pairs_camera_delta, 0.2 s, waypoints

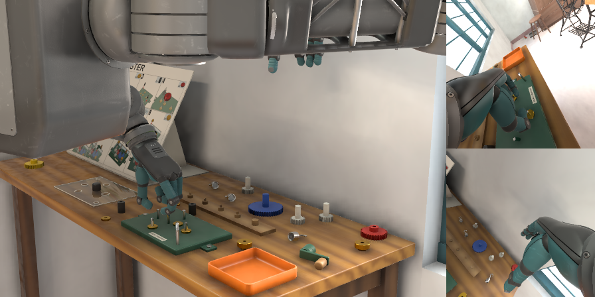R 118 -154 1197, 1 97 24, 56 -21 80, 96, tips 15 -12 123, 21 106 124, 4 106 125, -13 107 122. L -126 125 1281, 0 97 24, -72 -16 67, 17, tips 17 -25 107, 17 -69 108, 7 -43 74, -10 -40 66. Base. Camera 1278, -1 -97 -24

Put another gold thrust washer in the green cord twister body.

R: position x=+0 y=+0 z=+0 | L: position x=+1 y=+0 z=-1 rotation rx=+0.1 ry=+9.8 rz=+2.5 grip=-1 thumb thumb_x=+0 thumb_y=+0 thumb_z=+0 index index_x=+0 index_y=+1 index_z=+0 middle middle_x=+0 middle_y=+0 middle_z=+0 ring ring_x=+0 ring_y=+0 ring_z=+0 | base forward=+0 left=+0 turn_left=+0.0
